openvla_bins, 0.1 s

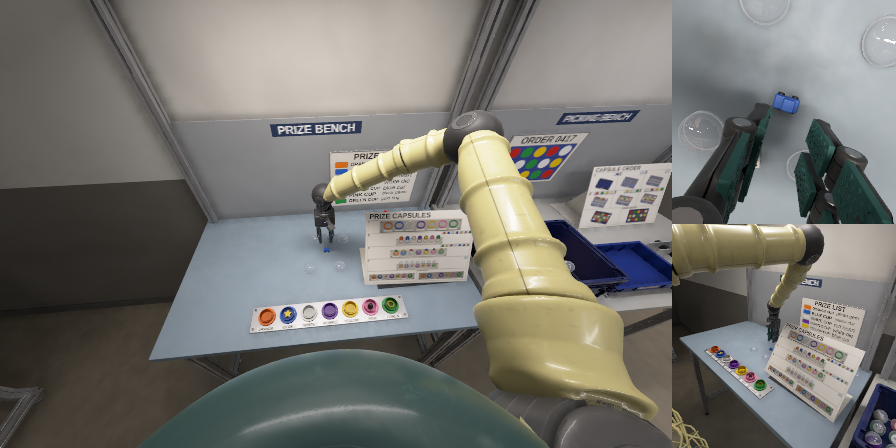R -46 54 986, 0 70 72, -100 7 -7, 32. Base. Camera 828, 0 -70 -71

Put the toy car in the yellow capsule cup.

128 134 134 128 128 128 73 128 128 128
